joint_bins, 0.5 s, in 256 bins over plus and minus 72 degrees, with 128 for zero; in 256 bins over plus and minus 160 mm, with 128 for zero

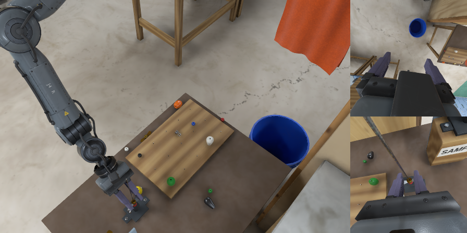R joints 6 79 -66 82 16 -1 -95, 404 -592 91, 71 1 -70, 0 -100 0, 29. L joints 139 -10 129 78 74 52 -149, 541 374 592, 0 0 -100, 0 -100 0, 94. Torso joints 648. Base. Camera 710 -742 1040, -37 40 -84, 74 68 0

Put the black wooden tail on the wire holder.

123 133 126 134 134 124 131 109 128 128 128 128 128 128 128 255 128 128 128 128
